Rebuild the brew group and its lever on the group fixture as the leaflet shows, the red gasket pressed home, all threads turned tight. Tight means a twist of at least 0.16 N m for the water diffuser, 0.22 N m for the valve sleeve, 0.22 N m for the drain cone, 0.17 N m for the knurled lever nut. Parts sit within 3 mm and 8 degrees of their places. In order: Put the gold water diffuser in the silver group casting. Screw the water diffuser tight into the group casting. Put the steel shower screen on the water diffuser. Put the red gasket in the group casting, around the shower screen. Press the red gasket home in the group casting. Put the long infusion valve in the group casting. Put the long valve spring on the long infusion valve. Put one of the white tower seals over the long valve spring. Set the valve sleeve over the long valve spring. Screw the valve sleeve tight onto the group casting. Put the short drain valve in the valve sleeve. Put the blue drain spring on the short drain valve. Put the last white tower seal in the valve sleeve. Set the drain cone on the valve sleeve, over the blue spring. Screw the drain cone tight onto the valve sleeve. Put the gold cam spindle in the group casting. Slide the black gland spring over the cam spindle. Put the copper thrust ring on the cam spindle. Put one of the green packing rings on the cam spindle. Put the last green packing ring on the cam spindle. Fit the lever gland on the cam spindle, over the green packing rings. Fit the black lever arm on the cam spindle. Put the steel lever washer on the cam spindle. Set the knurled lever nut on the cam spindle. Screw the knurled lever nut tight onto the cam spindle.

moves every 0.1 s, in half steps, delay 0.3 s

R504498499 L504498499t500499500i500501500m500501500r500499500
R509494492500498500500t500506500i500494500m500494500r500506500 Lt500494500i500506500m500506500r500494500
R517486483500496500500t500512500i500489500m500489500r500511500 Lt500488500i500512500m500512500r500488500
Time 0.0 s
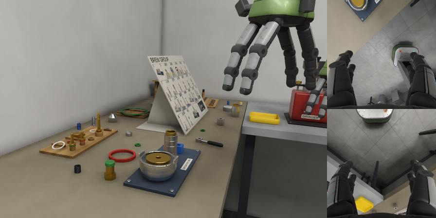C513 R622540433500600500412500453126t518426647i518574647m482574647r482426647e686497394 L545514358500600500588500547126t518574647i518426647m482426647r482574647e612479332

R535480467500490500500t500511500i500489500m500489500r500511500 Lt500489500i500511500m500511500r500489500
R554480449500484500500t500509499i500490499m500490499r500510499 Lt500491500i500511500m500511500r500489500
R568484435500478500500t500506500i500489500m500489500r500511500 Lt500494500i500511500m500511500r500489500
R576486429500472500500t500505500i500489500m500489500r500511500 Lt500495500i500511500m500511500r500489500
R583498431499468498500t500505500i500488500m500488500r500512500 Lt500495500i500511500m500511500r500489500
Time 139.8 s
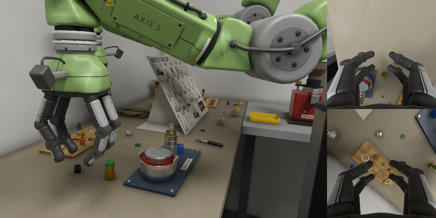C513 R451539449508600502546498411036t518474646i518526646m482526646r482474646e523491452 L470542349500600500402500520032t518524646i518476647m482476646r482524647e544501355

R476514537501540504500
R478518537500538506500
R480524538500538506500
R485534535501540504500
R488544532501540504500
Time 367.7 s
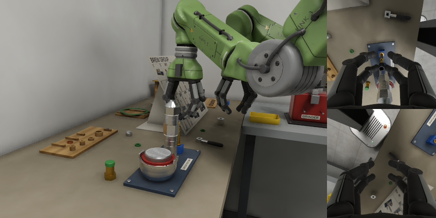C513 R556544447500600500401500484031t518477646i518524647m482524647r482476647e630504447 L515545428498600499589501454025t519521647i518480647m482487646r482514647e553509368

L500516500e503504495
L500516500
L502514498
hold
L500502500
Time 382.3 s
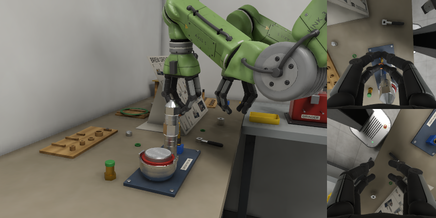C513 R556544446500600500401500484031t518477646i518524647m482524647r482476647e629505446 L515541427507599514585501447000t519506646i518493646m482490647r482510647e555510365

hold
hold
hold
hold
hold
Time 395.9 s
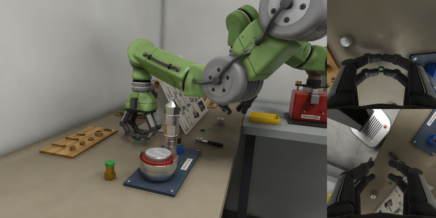C513 R556544447500600500401500484031t518477646i518524647m482524647r482476647e629506447 L485569443500600500589500454000t519508631i518495630m482487630r482512630e537516386

L507486494
L512470491
L525450482
L537438473
L550430468
L560430466
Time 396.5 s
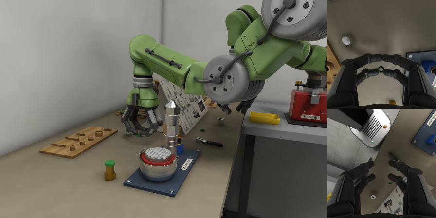C513 R556544447500600500401500484031t518477646i518524647m482524647r482476647e629506447 L487566442500600500589500454000t519508630i518495630m482487630r482512630e537516385

L572438465
L582450463
L584464463
L576474466
L552494476
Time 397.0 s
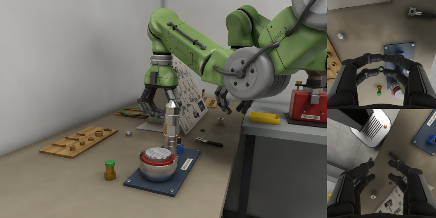C513 R556544447500600500401500484031t518477646i518524647m482524647r482476647e629506446 L501549434499600501589501454000t519508630i518495630m482487630r482512630e546512377

L528512488
L509516496
hold
Le506476490
hold
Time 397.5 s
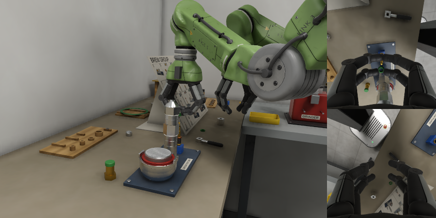C513 R556544446500600500401500484031t518477646i518524647m482524647r482476647e629506446 L515546428499600500589501454000t519508630i518495630m482487630r482512630e554510367

hold
hold
hold
hold
L502506500
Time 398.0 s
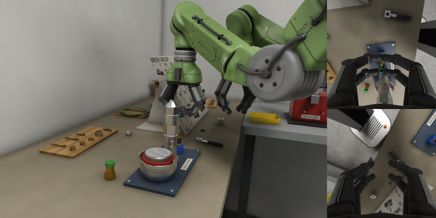C513 R556544447500600500401500484031t518477646i518524647m482524647r482476647e629506446 L515547428500600500589500454000t519508630i518495630m482487630r482512630e554511367

L502512500
L502514500
L502514498e503502495
L500512500e503500495
L500512500
L502512500
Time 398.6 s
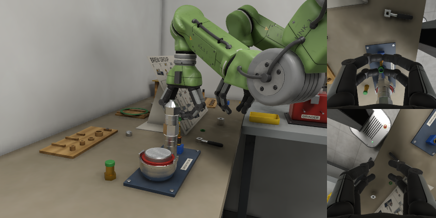C513 R556544447500600500401500484031t518477646i518524647m482524647r482476647e629506446 L515549428500600500589500454000t519508630i518495630m482487630r482512630e554512367

L502512498
L500514498
L500514500
L502514500
L502510500
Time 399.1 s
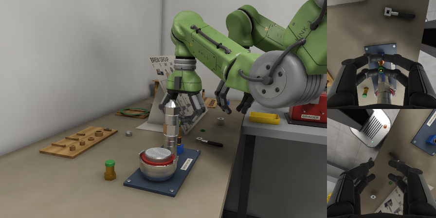C513 R556544447500600500401500484031t518477646i518524647m482524647r482476647e629506446 L515553428500600500589500454000t519508630i518495630m482487630r482512630e554513366

L502506500
hold
hold
Lr500498499
Lm500502499
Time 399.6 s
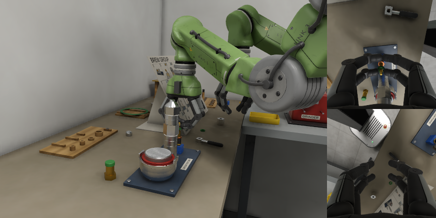C513 R556544446500600500401500484031t518477646i518524647m482524647r482476647e629506446 L515555428500600500589500454000t519508630i518495630m482487630r482513630e555515366

Lt500502500i500498500m500500499r500500499
Lt500509500i500490500m500496500r500505500
Lt500513502i500485500m500493501r500508501
Lt500510500
hold
Lr500502500
hold
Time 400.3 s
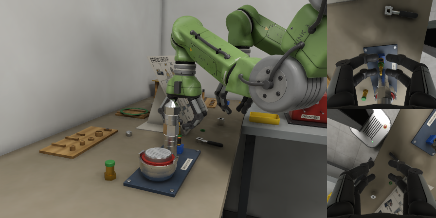C513 R556544447500600500401500484031t518477646i518524647m482524647r482476647e629506446 L515555428500600500589500454018t519518631i518484630m482482630r482518630e555515366

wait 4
R493490514500504500500
R480484531500508500500
R464488557500514500500 L500500498
R452496578500520500500
R443500593500528500500e431490503 Le500502500
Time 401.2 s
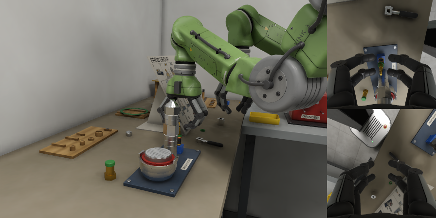C513 R556544447500600500401500485031t518477646i518524647m482524647r482476647e629506446 L515555428500600500589500454025t518521630i518479630m482480631r482521631e555515366

R440502598502532500500 L500496500
R445502601502534502500 L500480500
R449502602502536502500 L503464503500502500500
R456498604502540502500 L512450516500506500500
R465496606502542502500 L521448530500510500500
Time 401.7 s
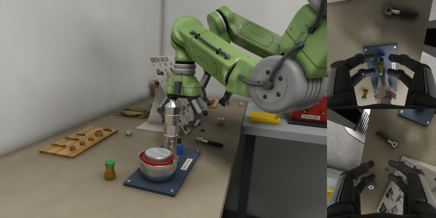C513 R544542467501600499400501504031t518477646i518524647m482524647r482476647e613503446 L515555428500600500589500454025t518521630i518479630m482480631r482521631e555515366

R480492609502542502500 L536472551500522500500
R496488608502540502500 L546502569500532500500
R517482605502540502500 L550516575500538500500
R537478600502540502500 L546518568500540500500
R558476592502540500500 L542518560502542500500
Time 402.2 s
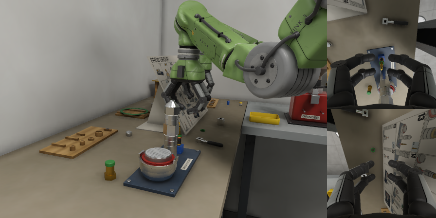C513 R533543491500600499406501535031t518477646i518524647m482524647r482476647e595504457 L518545432500600500586500449025t518521630i518479630m482480631r482521631e552510370

R572474582502540500500 L541516556502540498500
R584474571502538500500 L539514555502540498500
R591476566502536500500 L539512555502540500500
R595476558502532500500 L537512555502540500500
R598478554502530500500 L534514558502540500500
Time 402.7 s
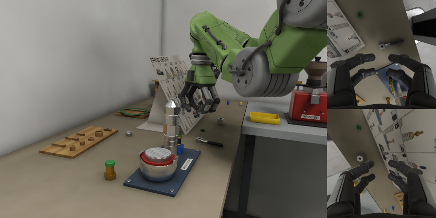C513 R543537519500600499427500568031t518477646i518524647m482524647r482476647e593500467 L530550451500600499561500421025t518521630i518479630m482480631r482521631e550512381

R598482545500524498500 L529520563502540500500
R595488540500518498500 L525526566502540500500
R576494528502510498500 L524536570502538500500
R553500519 L522542569502534500500
R528502508 L515542550502524500500
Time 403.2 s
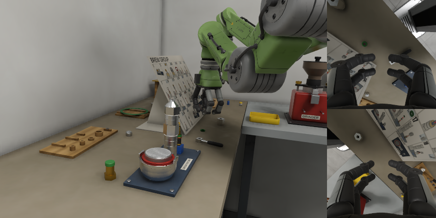C513 R568532535499600500448500586031t518477646i518524647m482524647r482476647e600497470 L539554467500600499529499404025t518521630i518479630m482480631r482521631e550511394

R510500500500500500500 L508538525502512500500
L501524506
hold
hold
L499498496502500500500
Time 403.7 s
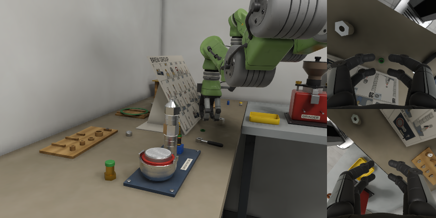C513 R580532540500600500452500588031t518477646i518524647m482524647r482476647e604497471 L544565482500600499504499400025t518521630i518479630m482479631r482521631e551510406

hold
L500500498
L502512498
L501524496
L501532494
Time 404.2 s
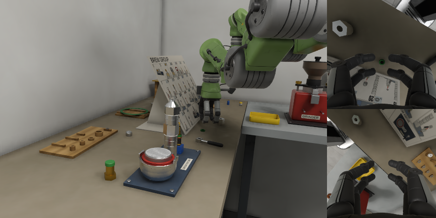C513 R580532540500600500452500588031t518477646i518524647m482524647r482476647e604496471 L544566482500600500504500400025t518521630i518479630m482479631r482521631e551511405

L501532496
L501528496
L502522498
hold
hold
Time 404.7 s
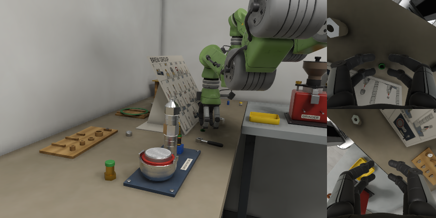C513 R580532540500600500452500588031t518477646i518524647m482524647r482476647e604496471 L544572482500600500504500400025t518521630i518479630m482479631r482521631e551512405

hold
Lm500499500
hold
L501498496
hold
L499498496
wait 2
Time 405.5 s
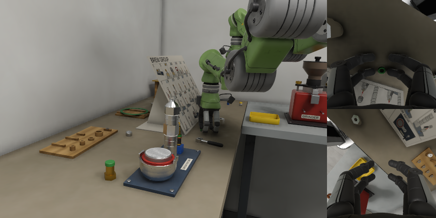C513 R580532540500600500452500588031t518477646i518524647m482524647r482476647e604496471 L544575482500600500504500400025t518521630i518480630m482479631r482521630e551513404

Lt500497500i500503500m500503500r500497500
Lt500495500i500505500m500505500r500495500
Lm500505500r500495500
Lt500497500i500505500m500505500r500495500
Lt500497500i500505500m500505500r500495500
Li500505500m500505500r500495500
Lt500497500i500505500m500499500r500500499
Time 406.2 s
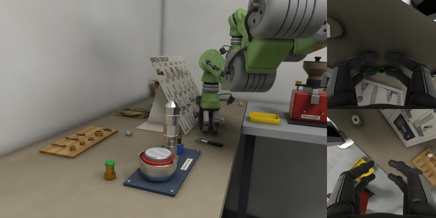C513 R580532540500600500452500588031t518477646i518524647m482524647r482476647e604496471 L544575481500600500504500400017t518517630i518483630m482483631r482517631e551513404

Lt500497500i500505500m500499499r500501499
Lt500496500i500505500
Lt500496500i500505500
Lt500496500i500504500
Lt500496500
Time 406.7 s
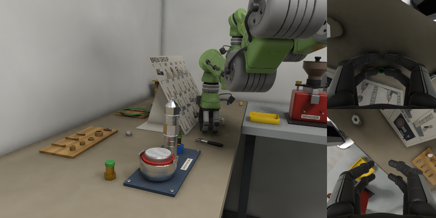C513 R580532540500600500452500588031t518477646i518524647m482524647r482476647e604496471 L544575481500600500504500400006t519513630i518490631m482485631r482514630e551513404

Lt500496500
Lt500496500
Lt500499498i500504498m500503499r500497499
Lt500498499i500502499m500502500r500498500
Lt500497499
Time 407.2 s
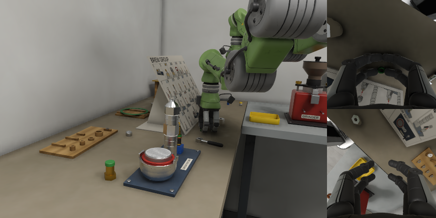C513 R580532540500600500452500588031t518477646i518524647m482524647r482476647e604496471 L544575481500600500504500400000t519507631i518494631m482485630r482515630e551513404

Lt500498498i500504497m500502499r500498499
Lt500497497i500507496m500504498r500496498
hold
hold
L502494498
